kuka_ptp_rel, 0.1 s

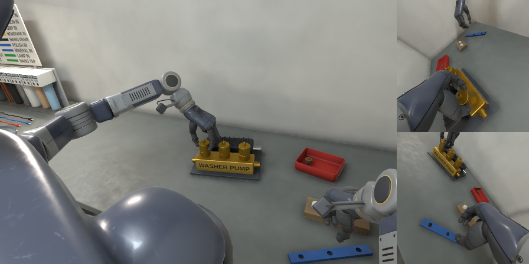R joints 84 60 -70 103 78 -80 -23, 447 -340 96, 0 0 -100, 84 54 0, 27, tips 15 26 124, 24 68 126, 6 68 125, -10 40 67, -21 39 60. L joints 26 81 -76 54 106 -76 -60, 596 90 105, 0 0 -100, -10 99 0, 36, tips 13 -20 125, 24 -71 125, 6 -70 126, -10 -43 56, -22 -42 51. Torso joints 589. Base. Camera -1 -333 594, 69 51 -51, 54 -84 -11

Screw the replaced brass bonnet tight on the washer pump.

R: PTP_REL {A1 -0.08, A2 0.01, A3 0.00, A4 -0.16, A5 0.01, A6 0.03, A7 -0.07}
R: GRIP(26.4)
L: PTP_REL {A1 2.22, A2 0.47, A3 -2.04, A4 5.59, A5 -5.19, A6 5.13, A7 13.28}
L: GRIP(42.8)
L: SET_index({index_x 0.0, index_y -1.0, index_z 0.0})
L: SET_middle({middle_x 0.0, middle_y -1.5, middle_z 0.0})
L: SET_ring({ring_x 0.1, ring_y 0.1, ring_z 1.6})
L: SET_little({little_x -0.2, little_y 0.9, little_z 1.6})
